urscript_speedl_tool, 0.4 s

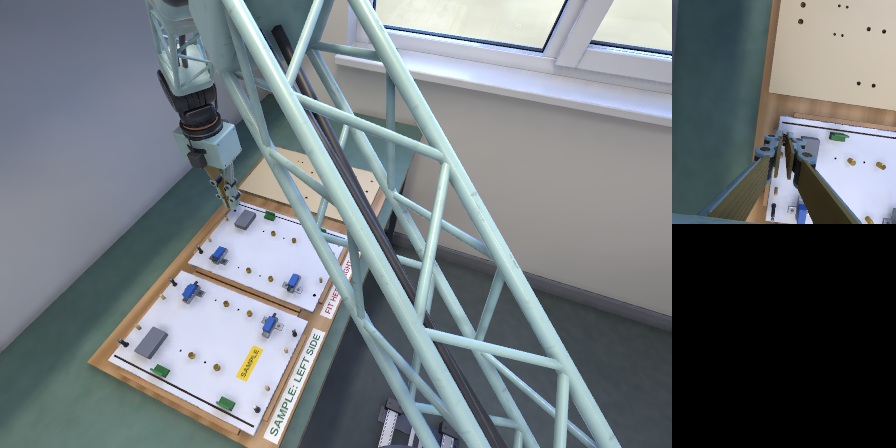R -300 671 634, 1 100 0, 93 -1 -37, 6. Camera 750, 0 78 63, 100 0 0

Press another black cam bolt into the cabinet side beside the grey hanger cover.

speedl(in_tool([-0.001, -0.001, 0.006, 0.00, 0.00, 0.00]), a=5)
rq_move(255)
